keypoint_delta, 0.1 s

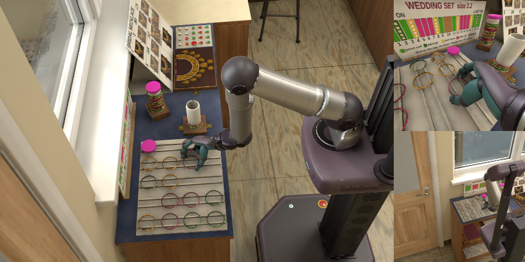R -105 1274 870, -47 82 -33, -65 -7 76, 56, tips 16 10 124, 23 80 125, 6 83 125, -10 40 63, -21 39 57. Base. Camera 1297, -5 78 62, 100 6 0

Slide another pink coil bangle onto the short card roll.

R500487501490498513510500489t500503500i500498500m500497500r500501498l500500499
